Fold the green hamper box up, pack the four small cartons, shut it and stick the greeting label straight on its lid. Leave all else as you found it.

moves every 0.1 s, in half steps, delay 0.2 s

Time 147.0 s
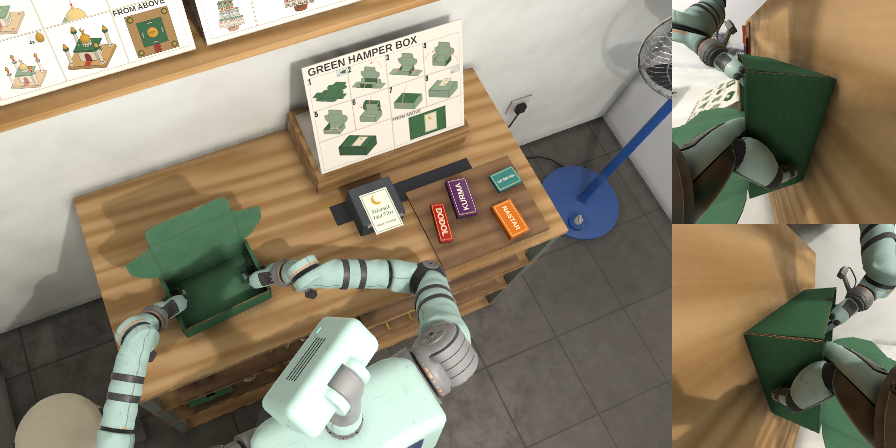C567 R472895384478577560409506459003t509530603i516546603m502546604e575864369 L422895365470578554412499452003t509472604i519456603m501456605e408863260

Lt508464479
B499496498
B496485493
B492470486
B489458481
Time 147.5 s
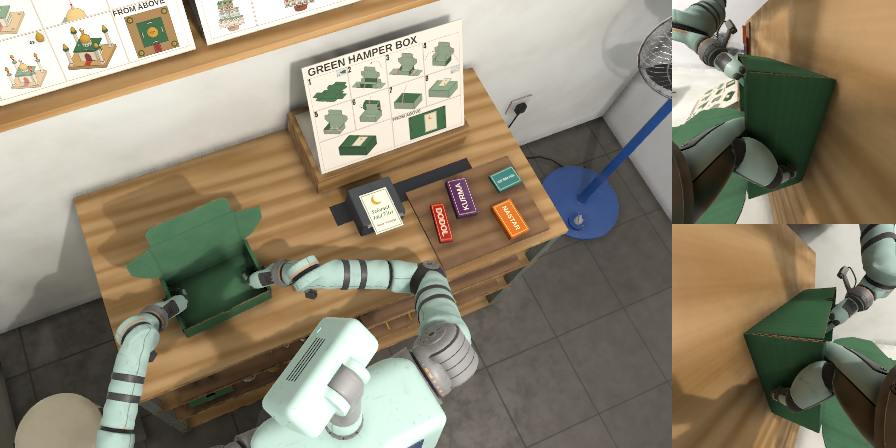C567 R473895384478577560409506459003t509530603i516546603m502546604e576865369 L422895366470579554412499452003t509471603i517456603m502456605e409863261

L515498504 B488451478
B488452478
R497500499 B489458480
B492469485
B496484493
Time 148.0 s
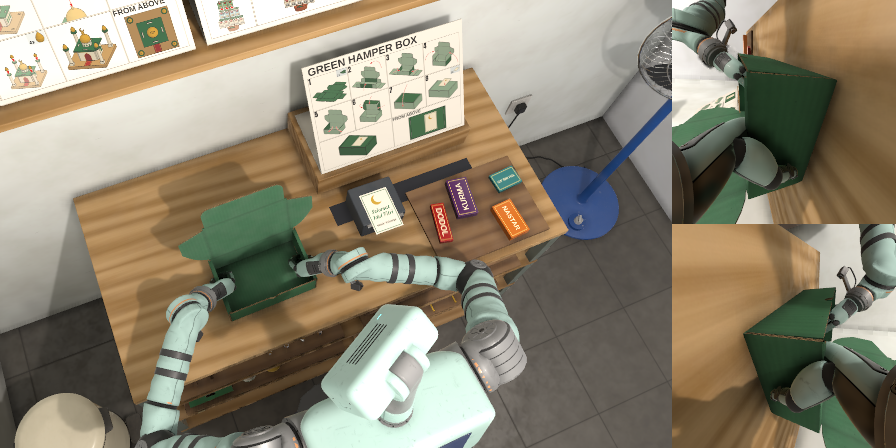C567 R505895393482577561406505466003t509530603i516546603m502546604e605865370 L453895378473579556409499459003t509471603i517456603m502456605e431863274

Lt506467483i499516492m502514492
Lt505473488i500512494m502512493
Lt505471486i499514493m502513493
Lt506467483i497517490m501514492
Lt506464479i495519488m502515491
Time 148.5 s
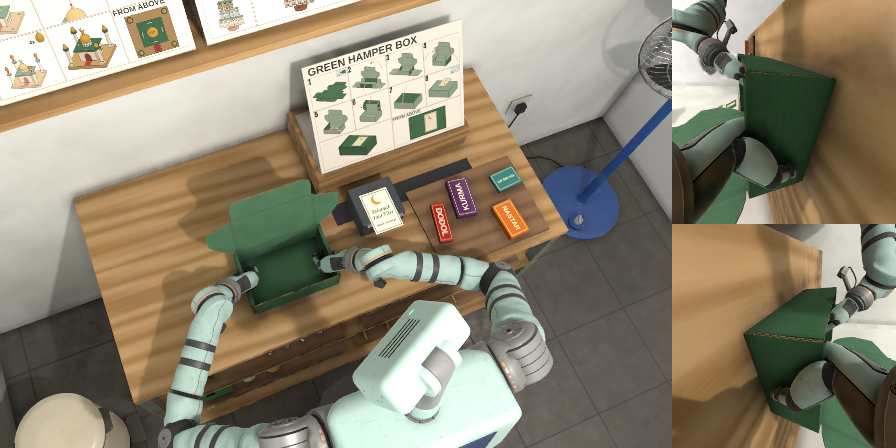C567 R516895395484577562405506469003t509530603i516546603m502546604e616865370 L463895382475578557408499461003t509472604i520456603m503455605e440863278

Lt507463479m502516490
Li499519489m501515491
Li499518489
hold
R502498499500500500500t507534482i500483492m502490495 L502498499500500500500t506466482i499517490m501514492
Rt503516494i500492497m501495498 Lt502484494i499508496m501507496
Rt500499500i499500500m499500500 Lt500501500i499500500m499500500
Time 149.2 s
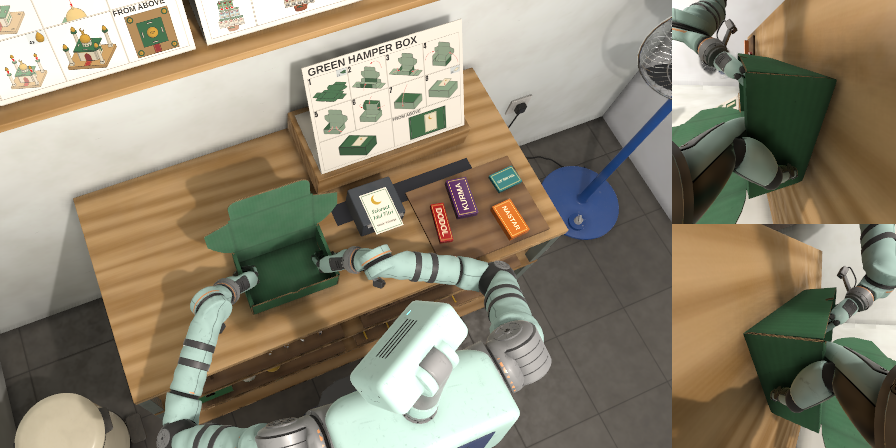C567 R516895395484577562405506469003t509530603i516546603m502546604e616865370 L463895382475579557408499461003t509471604i518456603m503456605e439863278

Ri499501500m499501500 Lt500501500i500499500m499499500
Rt501499500i500502500m500502500 Lt500501500i500499500m500499500
Rt501499500i500502500m500502500 Lt500501500i500498500m500498500
Rt501497500i500503500m500504500 Lt500503500i500496500m500496500
Rt502490500i500512501m500510500 Lt502509500i500488501m500487499
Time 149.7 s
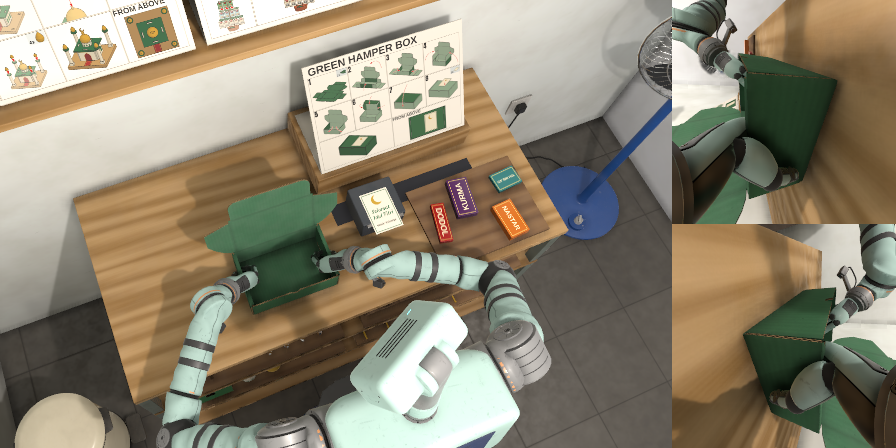C567 R516895395485578561405506469008t509527604i516548604m501549605e616864370 L463895382475579556408499461008t508474604i517454603m503453606e439862279

Rt503483500i501518502m501515501 Lt503510500i500485501m500486499
Rt504476499i501521501m501518500 Lt503506500i500489501
Rt503474498i501521500m501519500 Lt502502500i500496501
Rt501482500i501520500m501519500 Li500499501
Ri501513500m501516500
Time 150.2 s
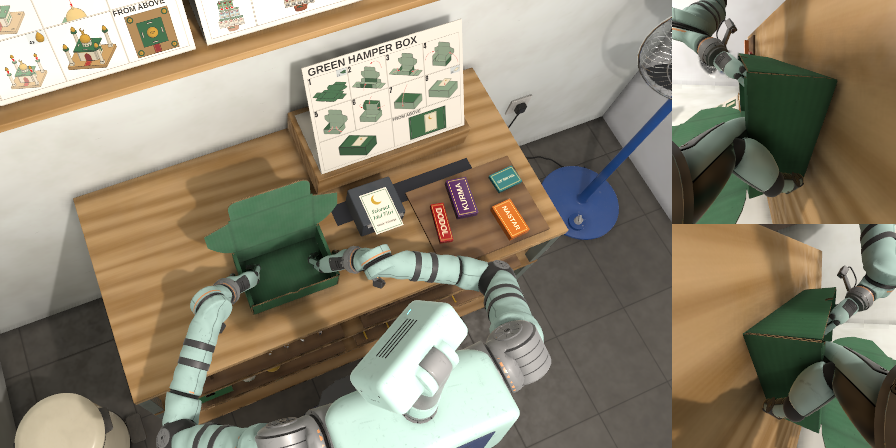C567 R516895395485578561405506469041t512511604i517566605m502564605e616865370 L463895382475579556408499461031t511483604i517440605m503440605e439862279

Rt499498501i501506499
Rt499500501 Lt501500501
hold
hold
R501494502501498502500 L501494497
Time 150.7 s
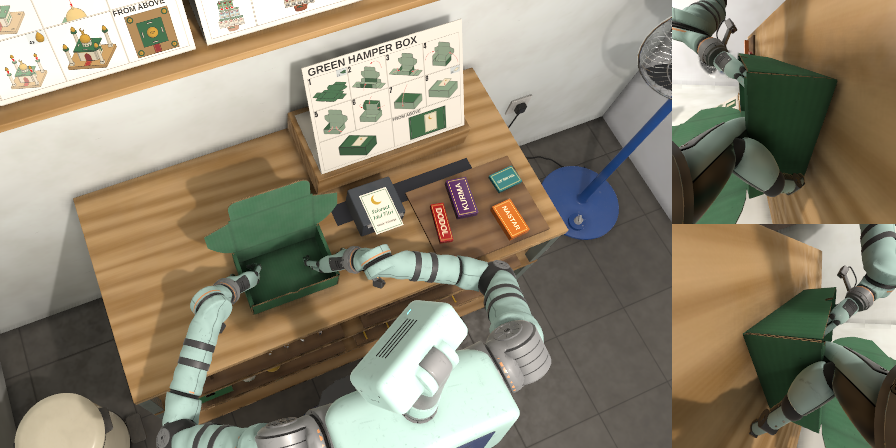C567 R516895395485578561405506469079t513493604i518585605m503585605e616865370 L463895382475579556408499461032t512483604i517438606m503438605e439862279

R499490507502498504500i500500501 L501490497503502501500
R497480517501494506500 L503482492504502500500
R494466525498490510500 L502468486506504499500
R502442508492496511500 L506450480501500497500
R516416477483506506500 L512432473493494490500
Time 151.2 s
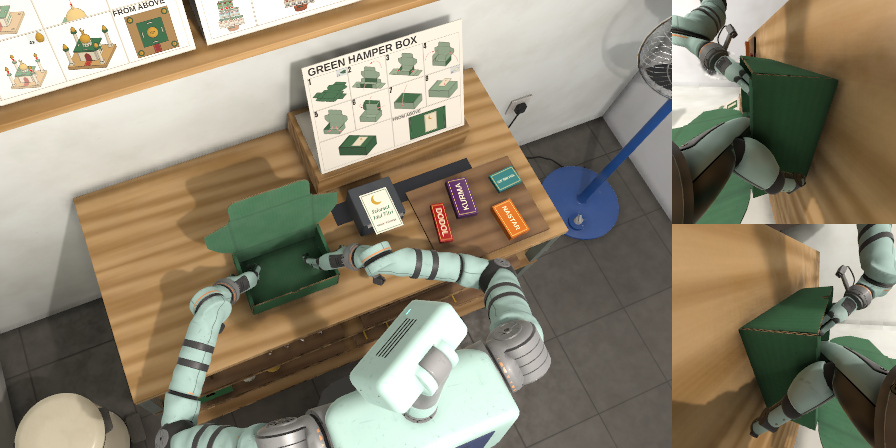C567 R515893397482577561406504467079t512494605i518586605m503585605e616863371 L463893381476578558408500461032t513483605i517438606m503438605e439862277

R528416469479516503500 L509424467490490487500
R535432479480522505500 L505426467487488486500
R541456494482526504500 L480440472491484485500e477464484
R550476508484532503500 L449456475492482484500e482470471
R552486513485534505500 L429468476495480485500
